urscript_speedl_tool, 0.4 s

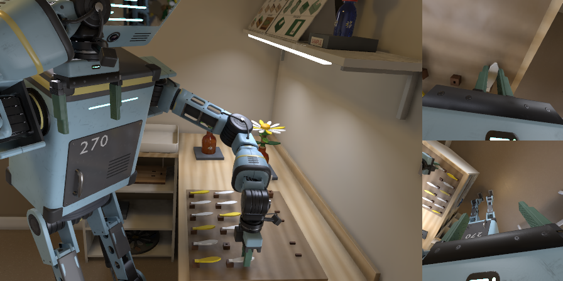R -221 213 613, 0 100 0, -56 0 -83, 110. L 160 700 806, -1 100 1, 10 1 -100, 20. Base. Camera 733, 3 36 93, 100 -7 0

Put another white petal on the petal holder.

speedl(in_tool([0.000, 0.000, 0.000, 0.00, 0.00, 0.00]), a=5) # right
rq_move(0) # right
speedl(in_tool([0.000, -0.001, -0.034, 0.00, 0.00, 0.00]), a=5) # left
rq_move(233) # left
set_base([0.000, 0.000, 0.000])
